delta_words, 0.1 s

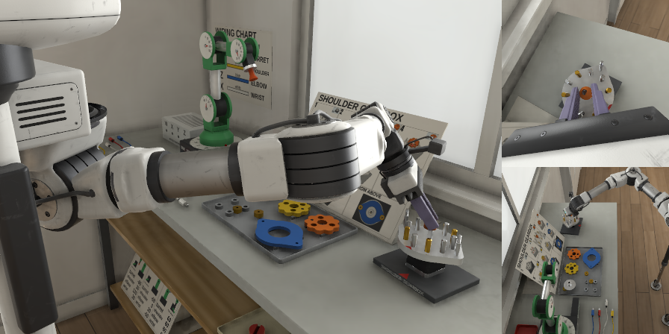R 352 413 795, 55 82 -19, -32 0 -95, 23. Base. Camera 538, 0 36 93, 100 0 0

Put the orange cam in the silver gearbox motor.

R right 1 down 5 tipaway 0 close 12 B500500500
